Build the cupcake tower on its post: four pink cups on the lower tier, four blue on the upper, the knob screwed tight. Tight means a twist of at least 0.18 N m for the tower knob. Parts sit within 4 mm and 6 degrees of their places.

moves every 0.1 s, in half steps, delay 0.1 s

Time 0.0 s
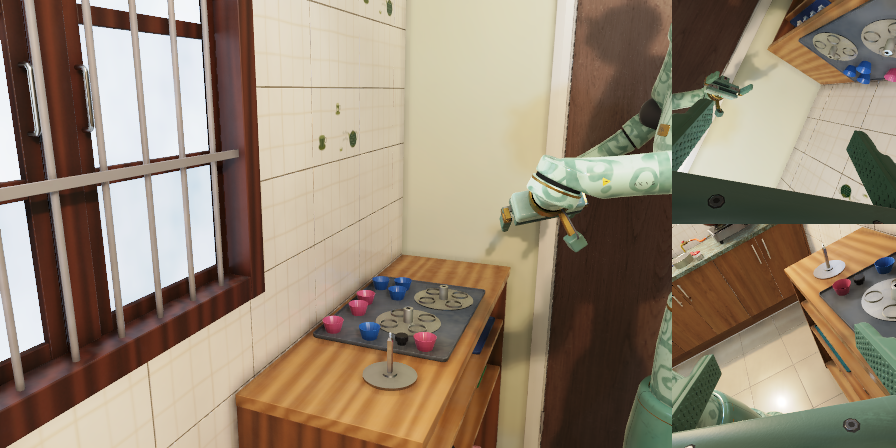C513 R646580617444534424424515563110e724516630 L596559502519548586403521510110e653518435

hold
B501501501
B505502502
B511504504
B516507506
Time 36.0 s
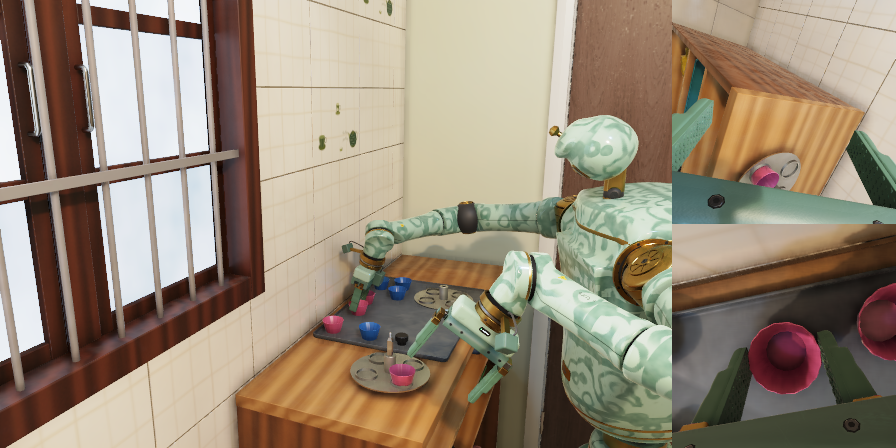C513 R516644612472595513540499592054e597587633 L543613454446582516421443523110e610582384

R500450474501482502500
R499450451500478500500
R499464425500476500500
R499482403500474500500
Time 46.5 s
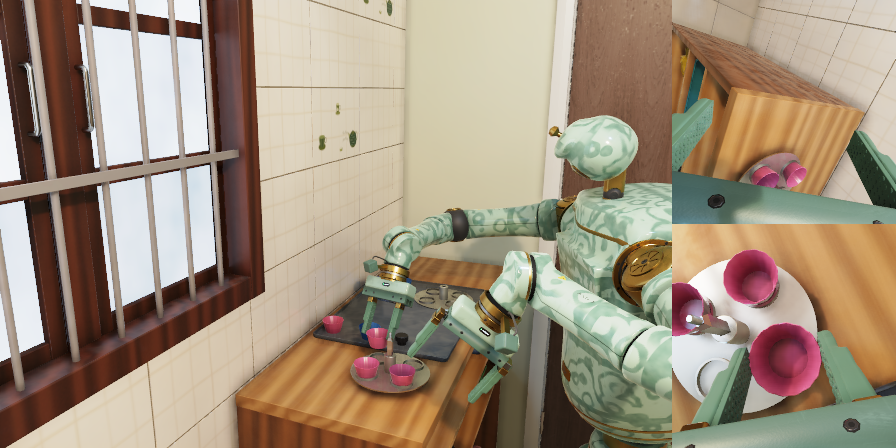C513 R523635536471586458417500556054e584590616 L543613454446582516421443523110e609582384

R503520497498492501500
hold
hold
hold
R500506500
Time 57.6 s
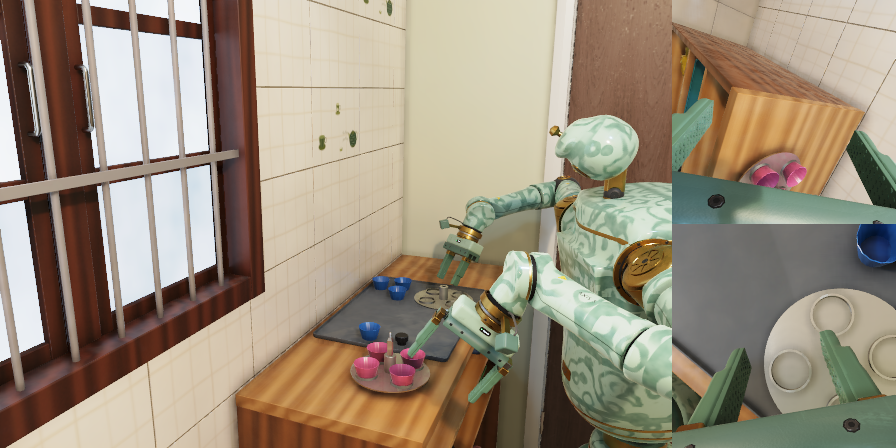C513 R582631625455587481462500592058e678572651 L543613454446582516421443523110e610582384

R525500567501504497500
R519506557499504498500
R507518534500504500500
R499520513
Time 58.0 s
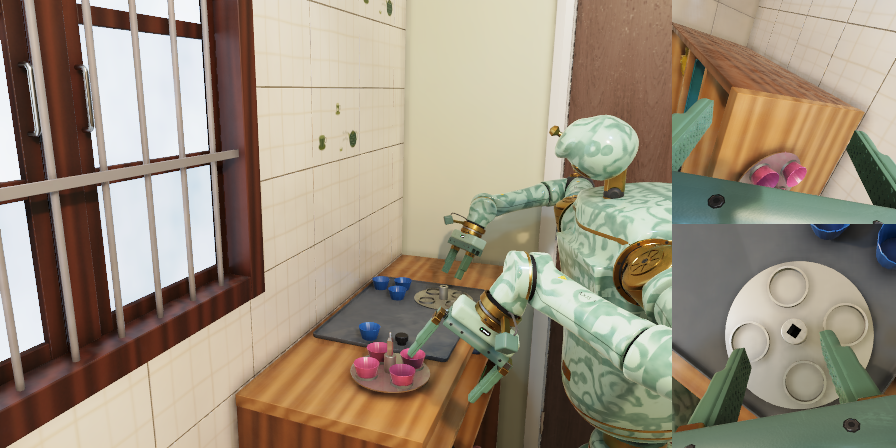C513 R587632637455587483465500593058e683571649 L543613454446582516421443523110e610582384

R497510503502502499500
hold
hold
hold
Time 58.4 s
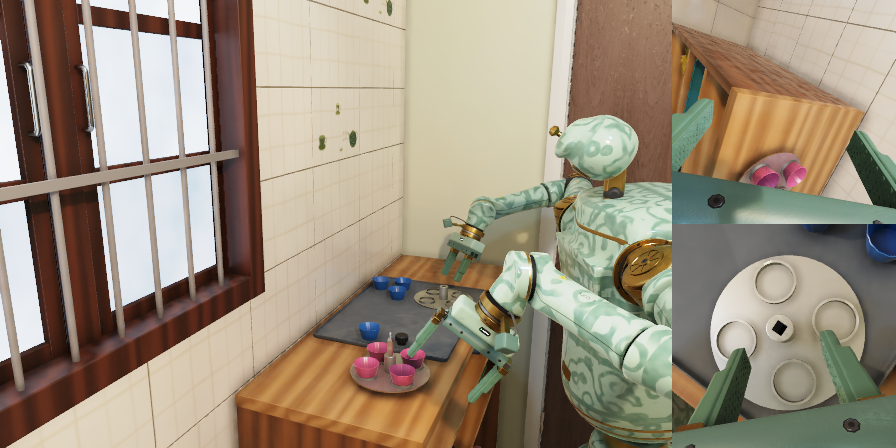C513 R586634638455588484466499594058e682571650 L543613454446582516421443523110e610582384

R491514495500500500494
R484528492499500498488
R478540489
R477546490500500500496
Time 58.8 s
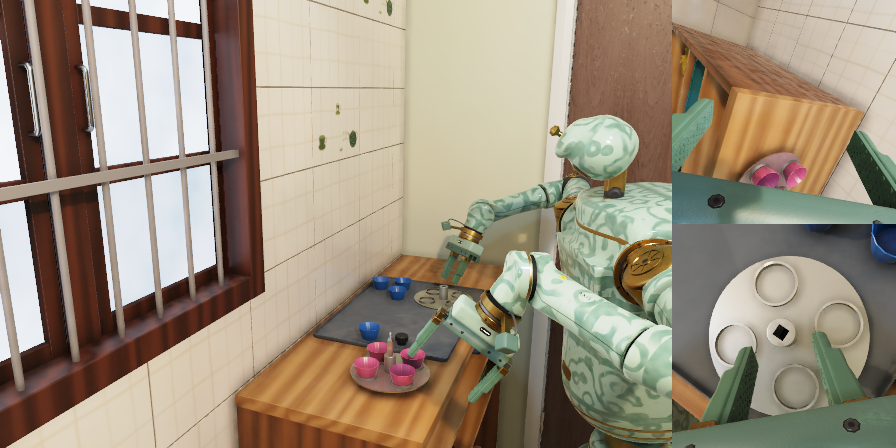C513 R584638637455588484466500594046e678572652 L543613454446582516421443523110e610582384

R479540491
R484530493
R492516497
R499506498
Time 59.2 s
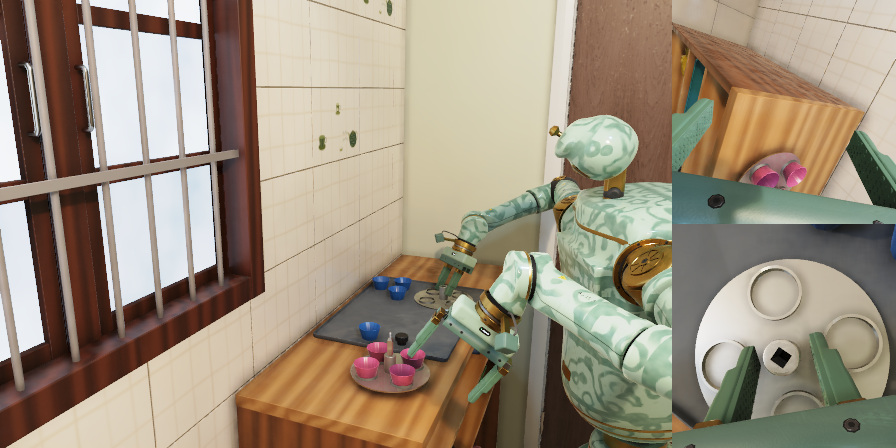C513 R580646635455588483465500594042e672574653 L543613454446582516421443523110e610582384

hold
R502498499500500500473
hold
hold
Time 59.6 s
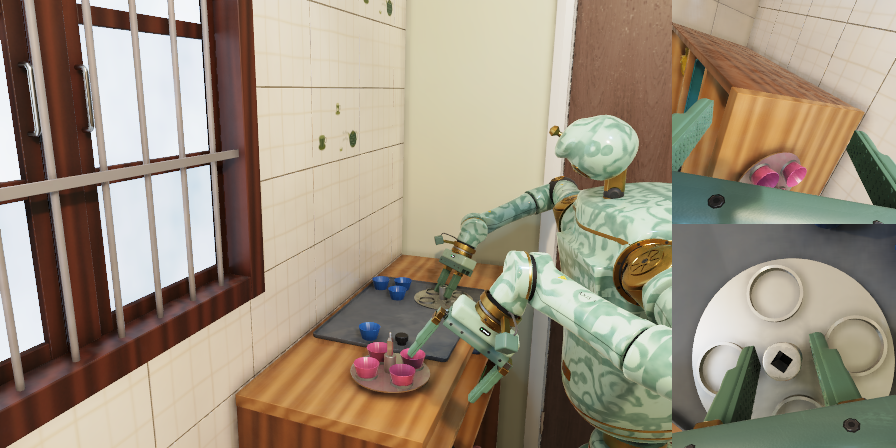C513 R580646635455588484465500594026e672574653 L543613454446582516421443523110e610582384

hold
hold
hold
R499478498e510506498
R498456494
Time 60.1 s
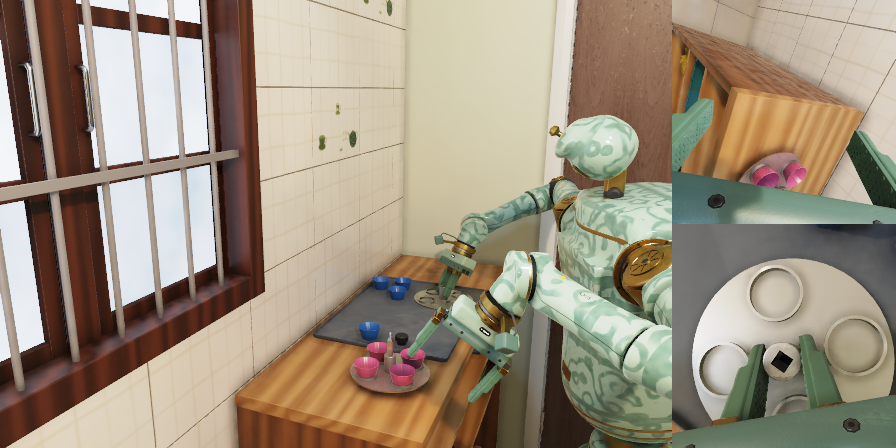C513 R580645635455588484466500594026e673574653 L543613454446582516421443523110e609582384

R489434479
R481426458
R468438433
R460458413
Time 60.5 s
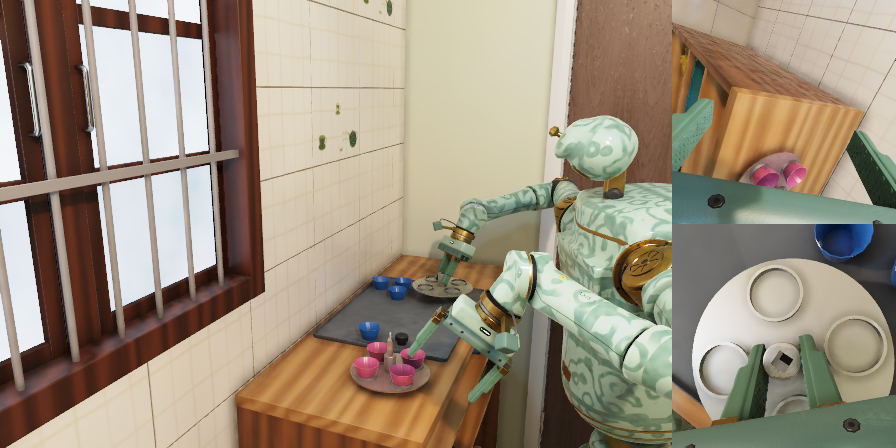C513 R576631627455588484466500594026e670574654 L543613454446582516421443523110e609582384

R456472403
R456478403
R458480413
R460482423500500500500
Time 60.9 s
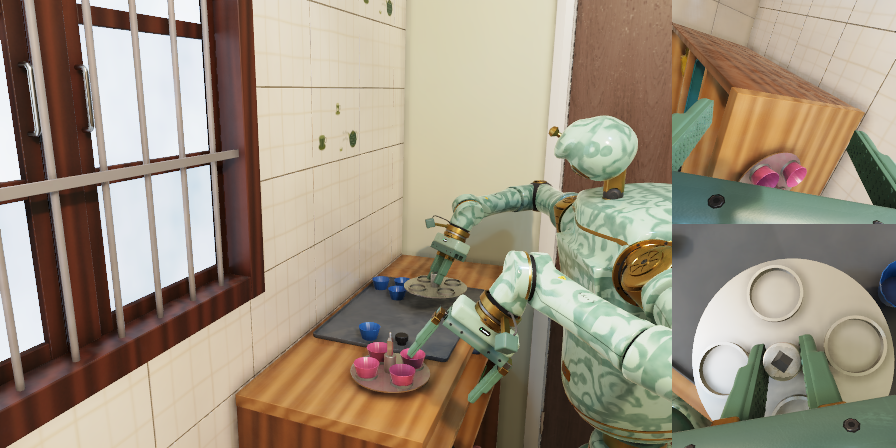C513 R567627607455588484466500594026e652578656 L543613454446582516421443523110e609582384

R462482423e404508492
R464482418e401504485
R467482420e408502482
R470484426e412502476
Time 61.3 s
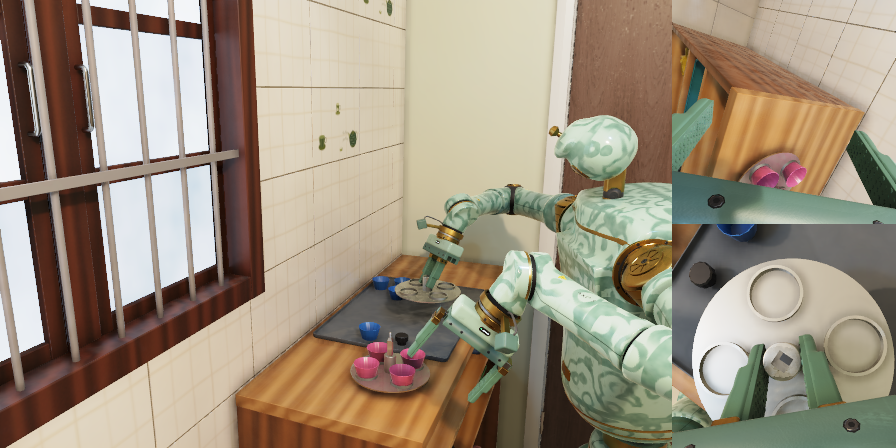C513 R559623591455588484466500594026e631579653 L543613454446582516421443523110e609582384

R465482421
R458480409
R455478400
R455478400
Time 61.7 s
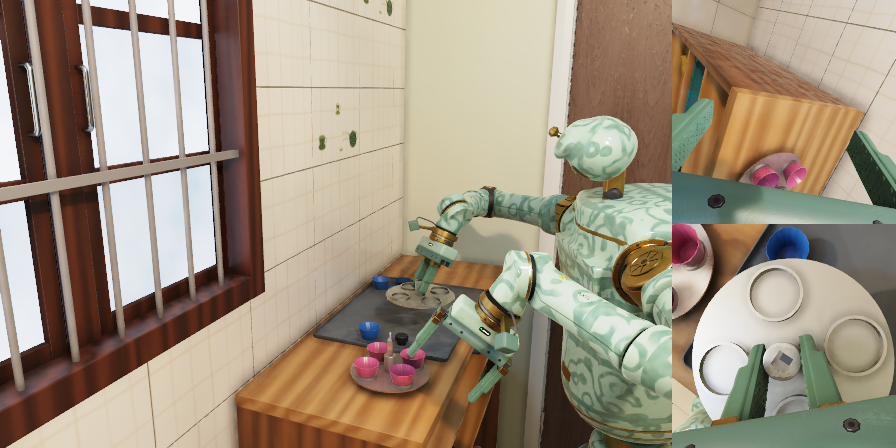C513 R550620572456588484466500594026e609579644 L543613454446582516421443523110e609582384

R455476400
R455476400
R455476400
R455478400
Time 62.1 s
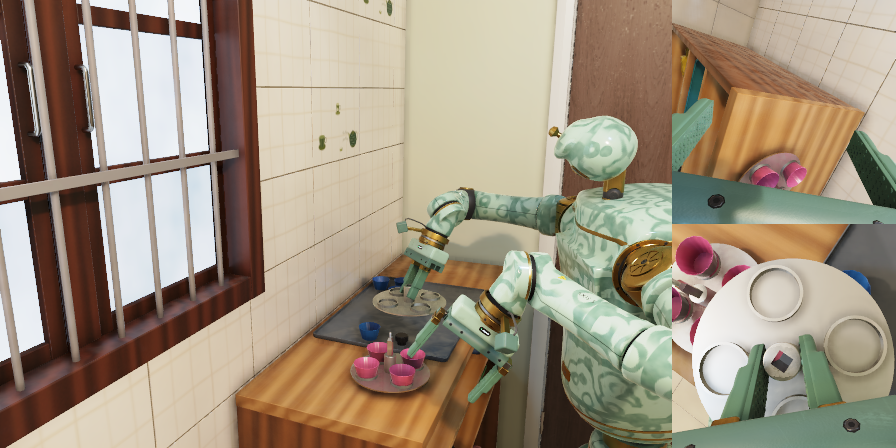C513 R540615551456588484466501594026e590576627 L543613454446582516421443523110e609582384

R455476400
R455480402
R459490411
R465504426
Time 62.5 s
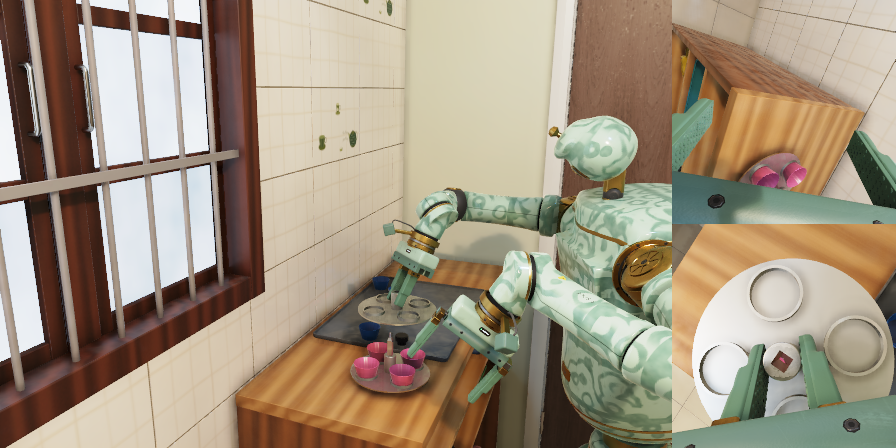C513 R531612530456588484466501594026e579573607 L543613454446582516421443523110e609582384

R476518452
R487526473
R496518491
hold
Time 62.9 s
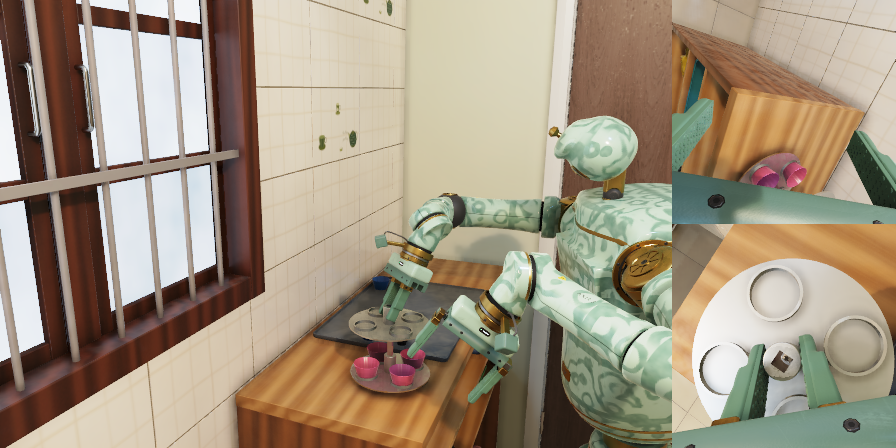C513 R527617523456588483466501594026e576576600 L543613454446582516421443523110e609582384

hold
R501498502
R501500502
R504510500
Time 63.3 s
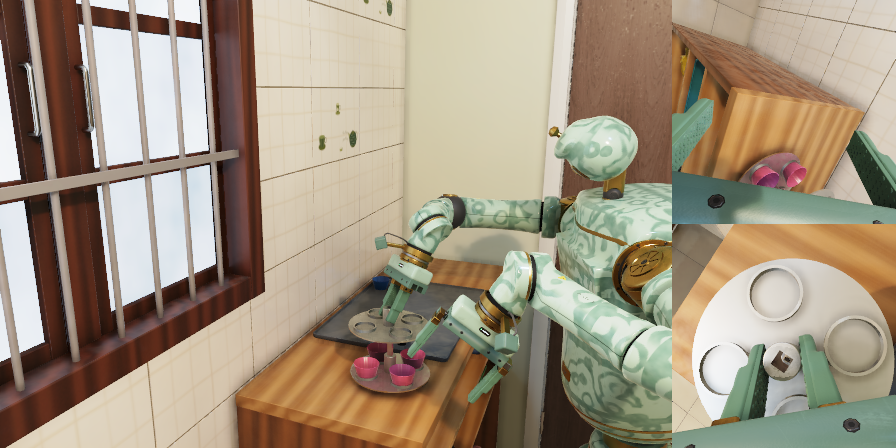C513 R527617523456588483466501594026e576576600 L543613454446582516421443523110e609582384

R506518500
R506522500
R504522500501498502500
R503520501
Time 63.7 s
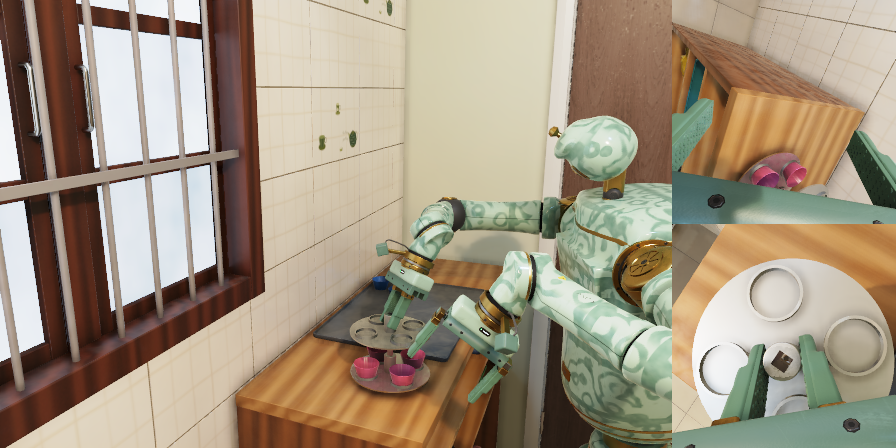C513 R528622523455588483466501594026e576579600 L543613454446582516421443523110e609582384

R503520501500500500500
R503520501
R502524499
R501532502
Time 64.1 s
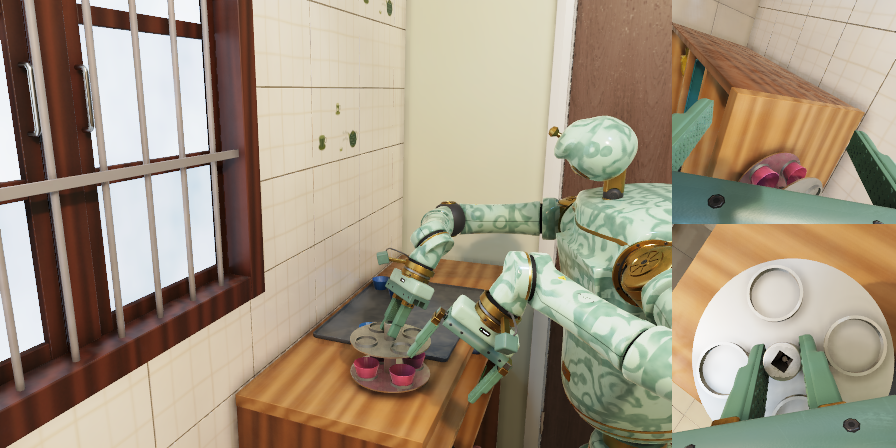C513 R528627523455588483466501594026e576582600 L543613454446582516421443523110e609582384

R501534502
R503528501
R503522501
hold
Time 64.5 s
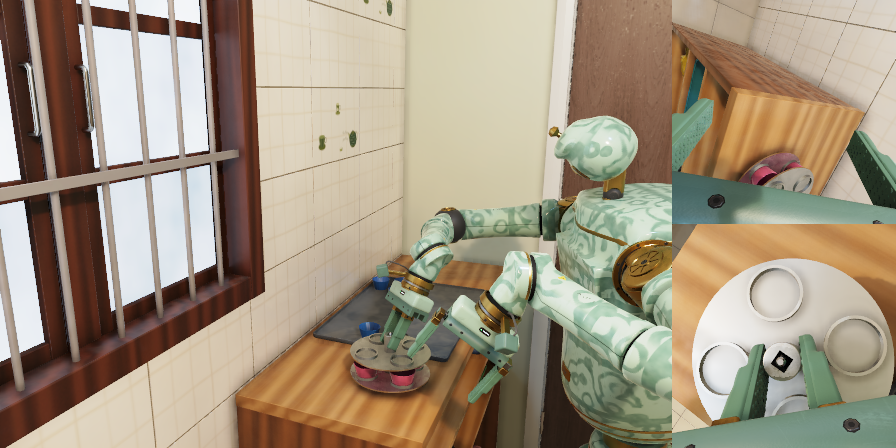C513 R528633523455588483466501594026e577586600 L543613454446582516421443523110e609582384

R502502504
hold
hold
R503498501500500500500
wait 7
R502498499500500500516
hold
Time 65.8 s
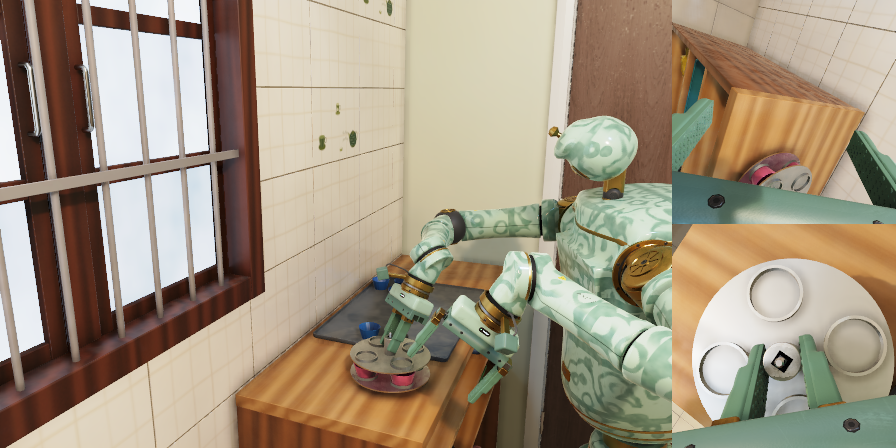C513 R528633523455588483465501594026e577586600 L543613454446582516421443523110e609582384

hold
R501500502
R501496502
R507480506502504499500
R512460513502508499500
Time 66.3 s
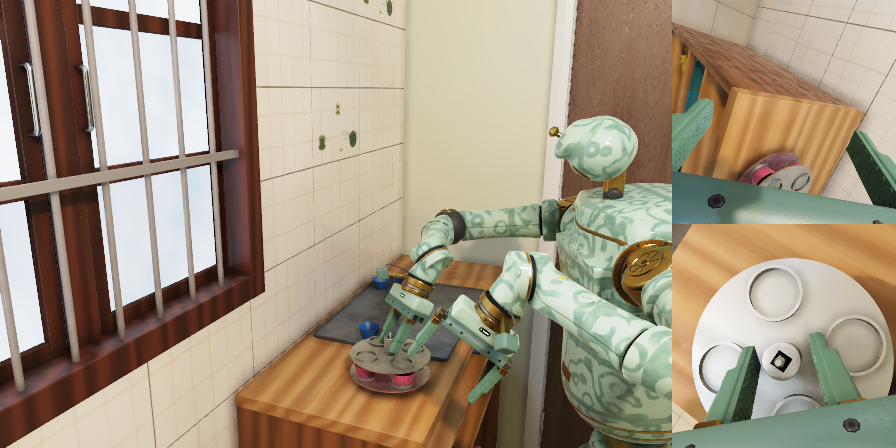C513 R528633523455588483466501594042e577585600 L543613454446582516421443523110e609582384

R520442527500512500500
R525438544500516500504
R524454570500518500500
R525476592501520497500
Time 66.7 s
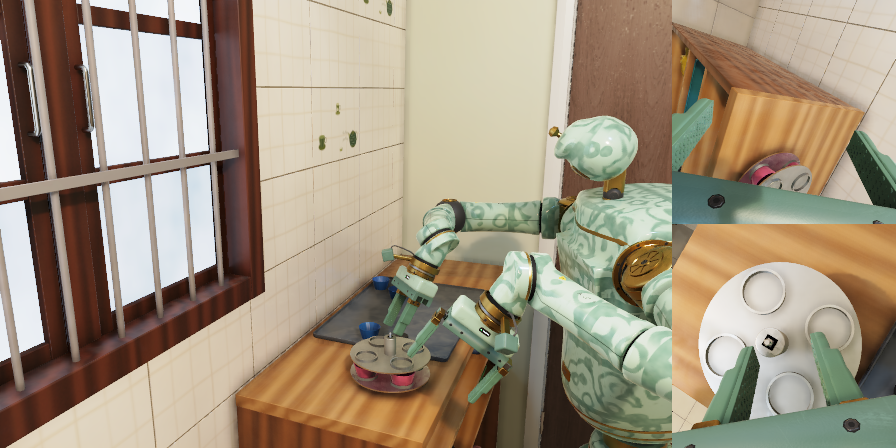C513 R532621530454588488475500597046e579577608 L543613454446582516421443523110e609582384

R524496605501518497500
R521508608501518497505
R519514609500518500500
R519514609500518500503
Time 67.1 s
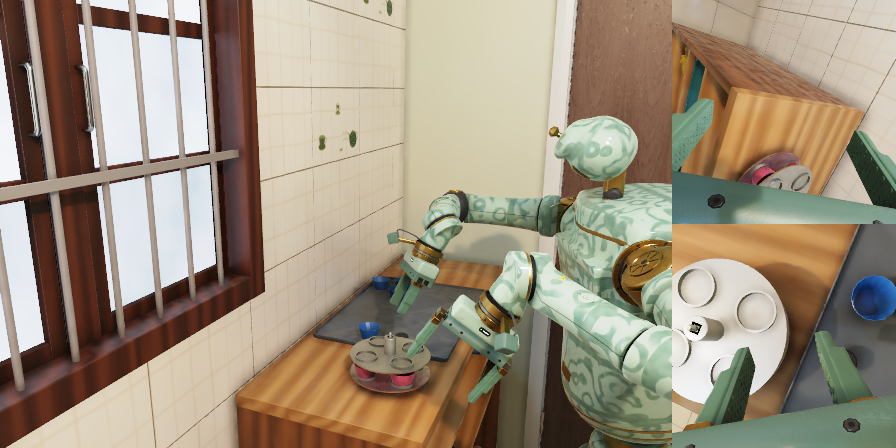C513 R537621552454588494488500599051e589577625 L543613454446582516421443523110e609582384

R521512608502516499500
R521512608501516497503
R521514608501518497500
R520512606501518497500
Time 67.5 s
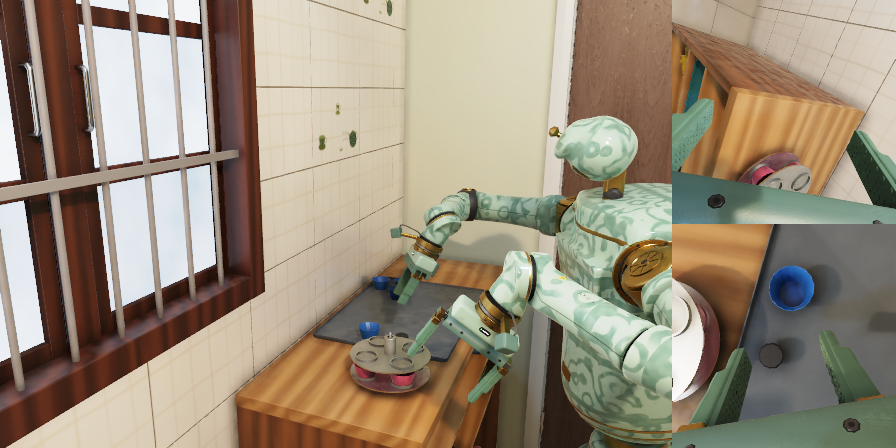C513 R541624577454589501502500600057e603579639 L543613454446582516421443523110e610582384

R520512606502516499500
R520512606500516500505
R521512608500518500500
R520512606502518499503
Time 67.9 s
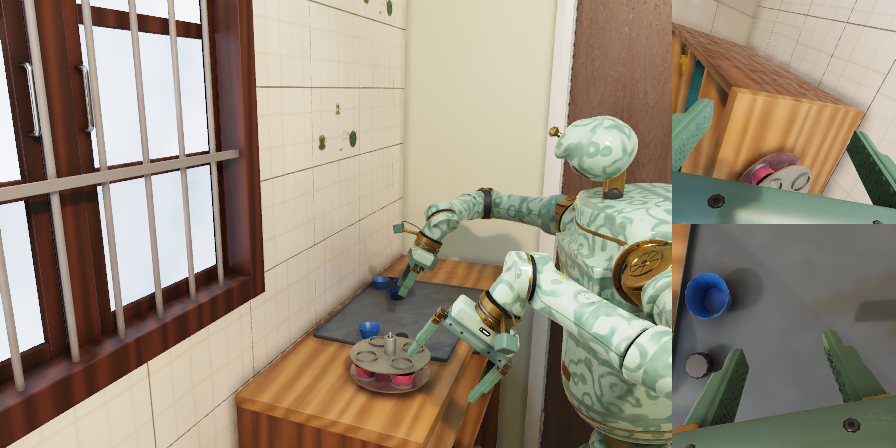C513 R545627597454589505512500599062e620580649 L543613454446582516421443523110e609582384

R522512606502516499500
R520512606500516500500
R521512608500518500500
R519512605502518499505
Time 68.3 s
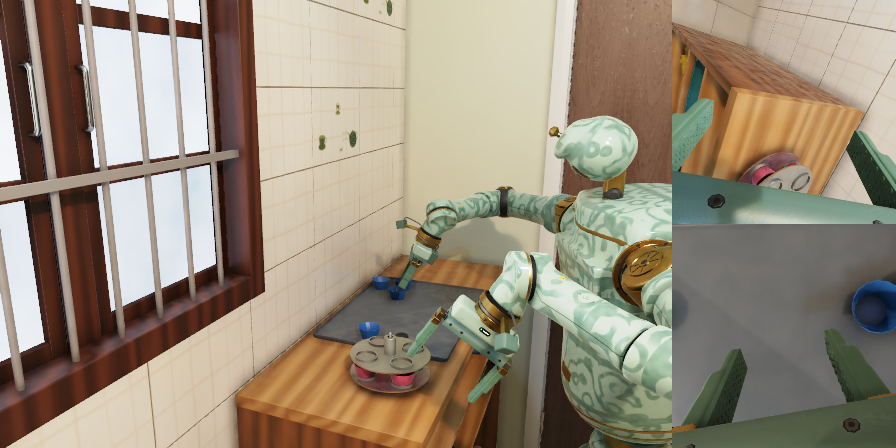C513 R549629620455589511524500597065e635580654 L543613454446582516421443523110e609582384

R518512592502516499500
R513512575500512500500
R503518549500510500500
R495520526500508500500
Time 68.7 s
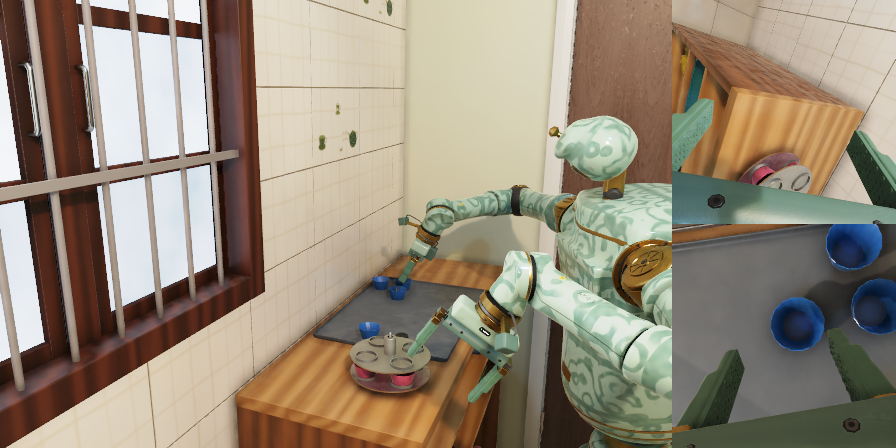C513 R552632638457589516534500594070e643580656 L543613454446582516421443523110e609582384

R493514509
R499504503
hold
hold
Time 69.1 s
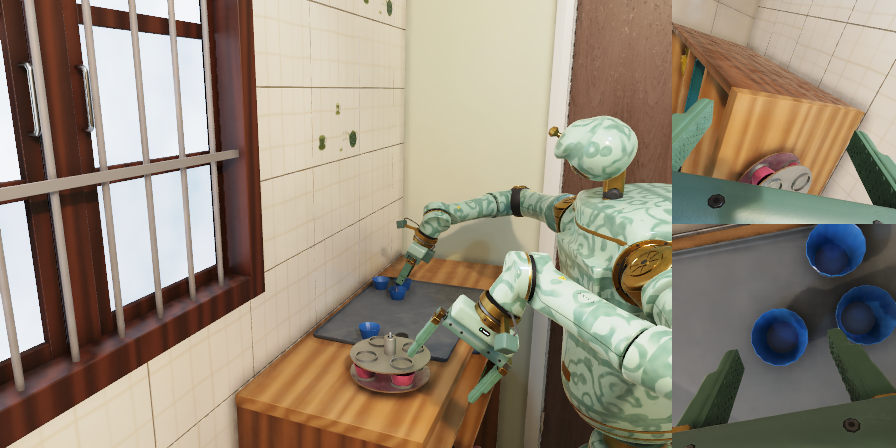C513 R551635640458589517537500593070e642581656 L543613454446582516421443523110e609582384

R493510499
R487524499502500499497
R483534501
R481536501500500500497
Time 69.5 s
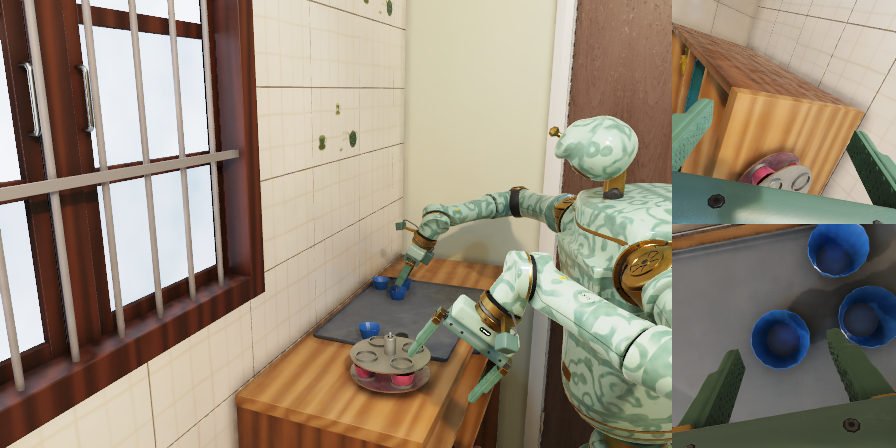C513 R549639640458589517537499593067e639582655 L543613454446582516421443523110e609582384

R484532504
R488524503501500502497e486502497
R494514502
R498502501500500500497
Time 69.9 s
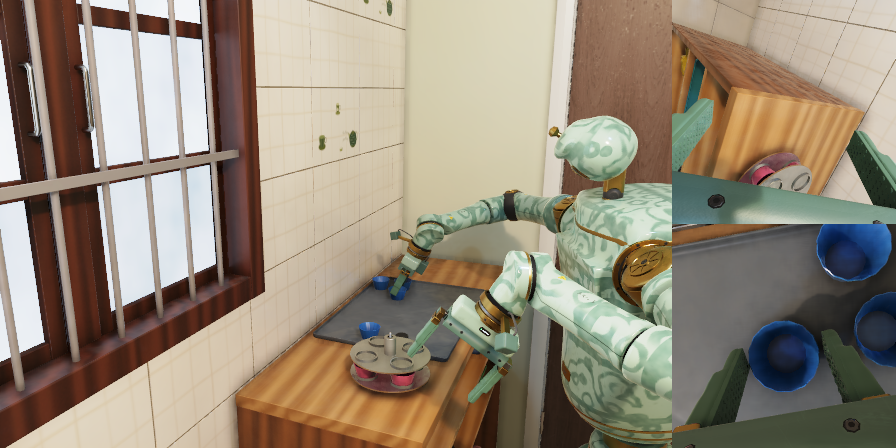C513 R546644641458589518537499593061e637583655 L543613454446582516421443523110e609582384

hold
R500498500500500500497
hold
R502500499500500500497
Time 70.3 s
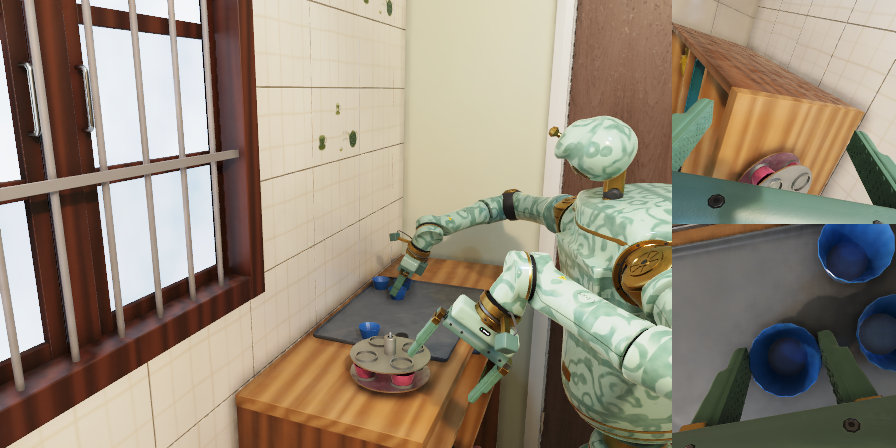C513 R546645641458589518537499593054e636583654 L543613454446582516421443523110e609582384

hold
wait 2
R501480497500494500500
R499458492500486500500
R497442471500478500500
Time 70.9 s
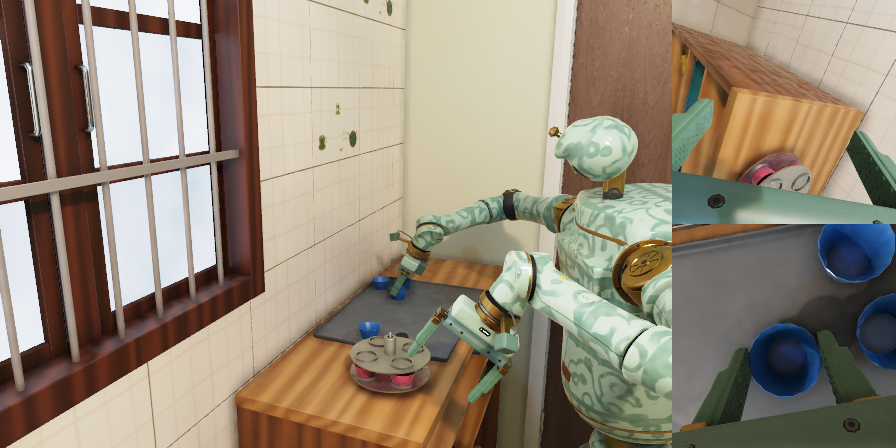C513 R546642640457589516534499594054e637582655 L543613454446582516421443523110e609582384

R493442447500472500500
R490454418498470501500
R489468399498468501500
R489476388500468500500
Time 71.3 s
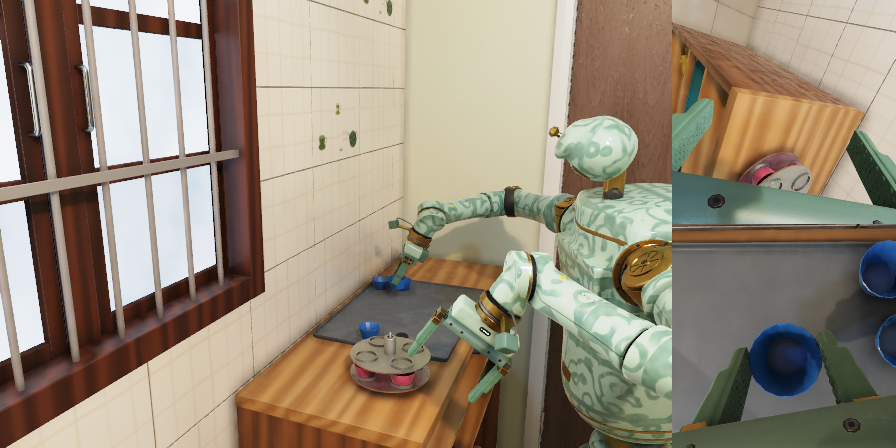C513 R544632627455589507515499599054e633581654 L543613454446582516421443523110e609582384

R489478388500468500500
R489480388500468500500e440492479
R489478388500468500500
R489478388499468498500
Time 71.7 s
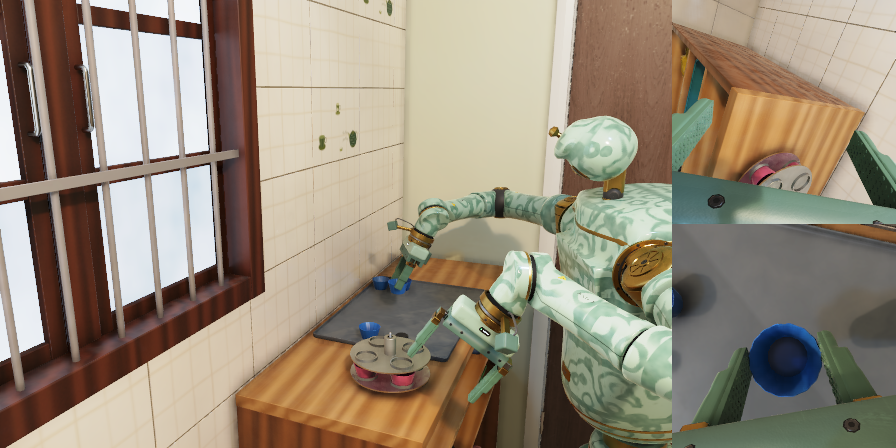C513 R542627603454589497491499600054e621580650 L543613454446582516421443523110e609582384

R490478387497468499500
R489478388498470501500
R491478389498470501500
R491478389500468500500
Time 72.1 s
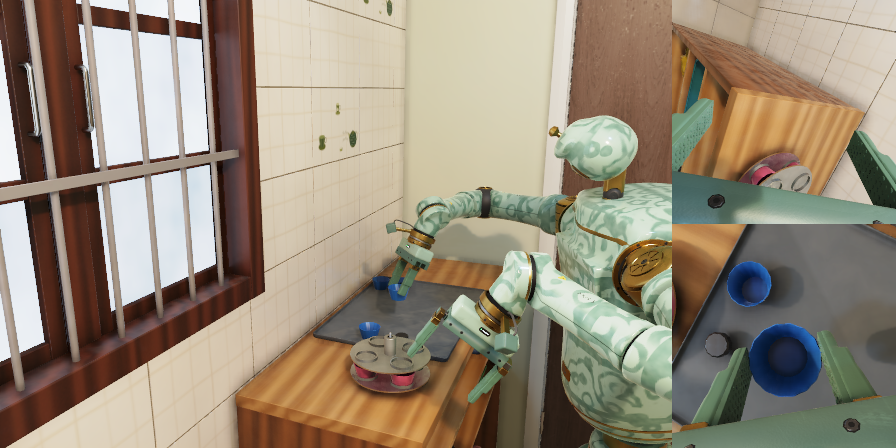C513 R539623580457589487469499595054e607579642 L543613454446582516421443523110e609582384

R489478390500468500500
R489478388498468501500
R490478387498468501500
R491478389500468500500
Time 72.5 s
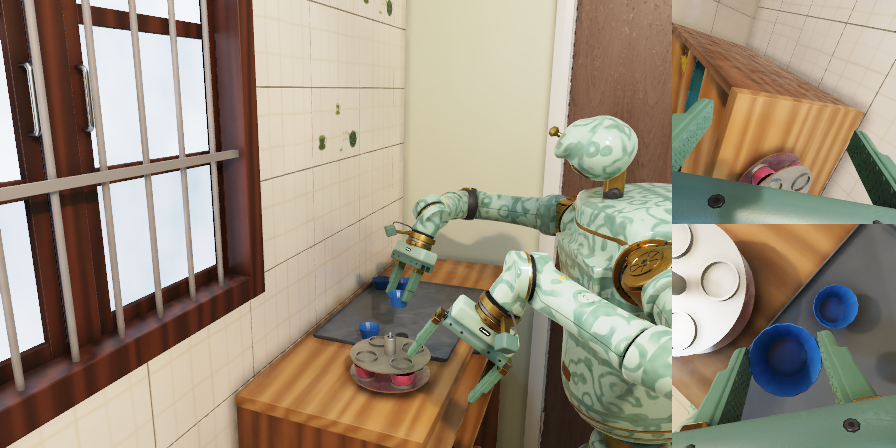C513 R537618556461589477448499585054e592577629 L543613454446582516421443523110e609582384

R491478389500468500500
R491480389498468501500
R492484391498468501500
R493498395498466501500
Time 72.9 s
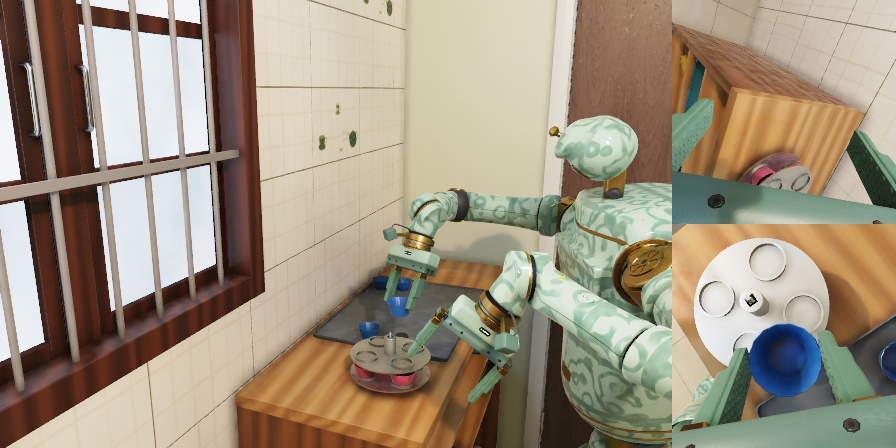C513 R535614530469589468427500569054e581575613 L543613454446582516421443523110e609582384

R493518399498464501500
R494544418498466501500
R496560439498470501500
R498556464499476503500
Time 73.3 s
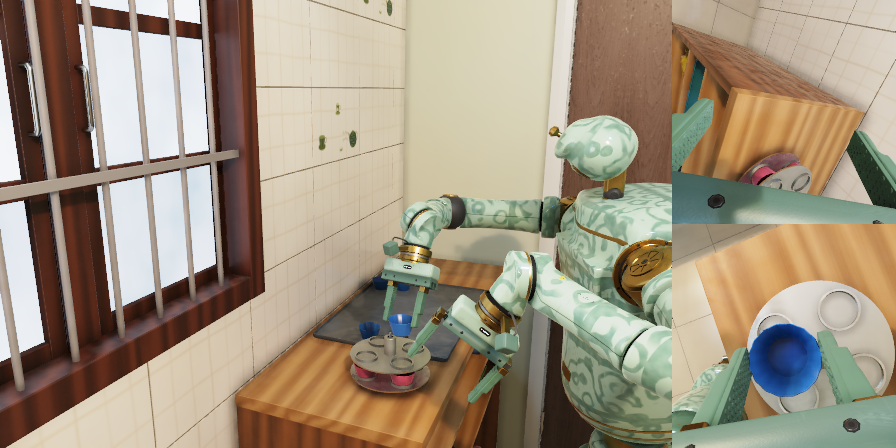C513 R533620513477589461414500551054e576579598 L543613454446582516421443523110e609582384

R501544480499484503500
R501524493
R500508500500498500500
R501500502
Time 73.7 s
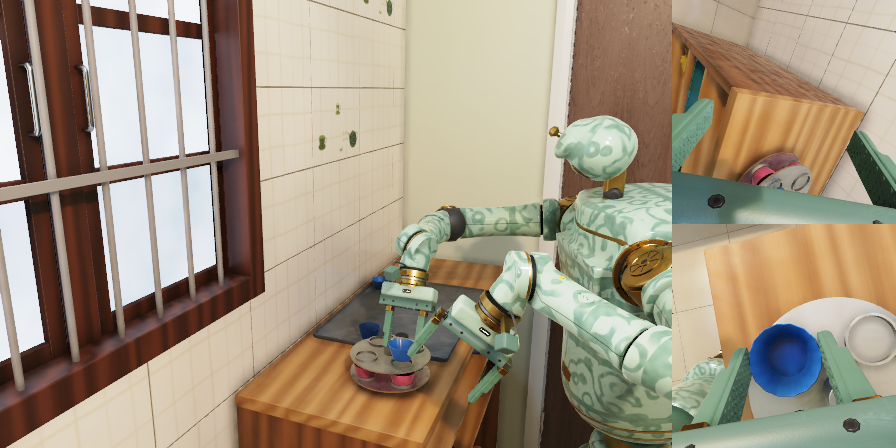C513 R533628509480589459409499542054e576583596 L543613454446582516421443523110e609582384

hold
hold
R500506500
R502514499
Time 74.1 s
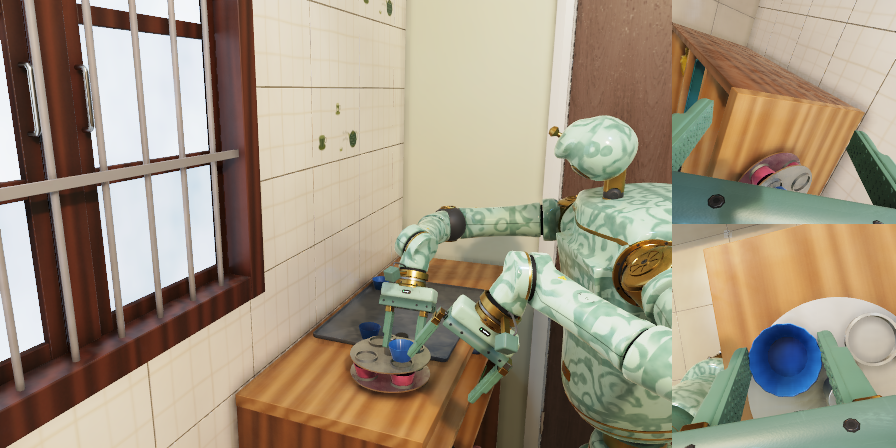C513 R533628509480589459409499542054e576583596 L543613454446582516421443523110e609582384

R502518499
R502516499
hold
hold
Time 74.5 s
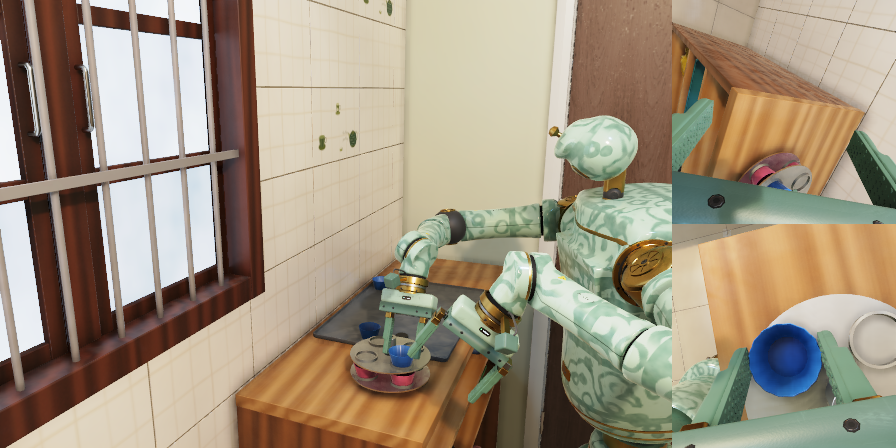C513 R533632509481589459409499542054e576585596 L543613454446582516421443523110e609582384

hold
hold
R500500500500500500509
hold
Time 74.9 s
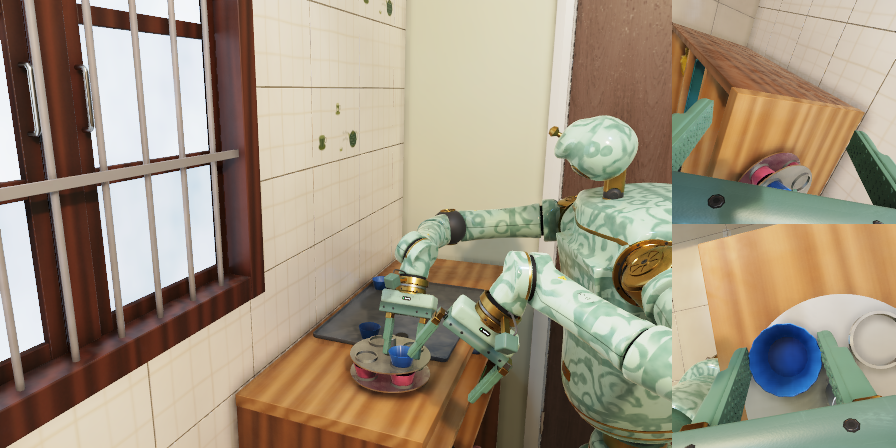C513 R533632509480589459409499542063e576585596 L543613454446582516421443523110e609582384

hold
R502486506500504500500
R505466511500512500500
R507446527498520501500
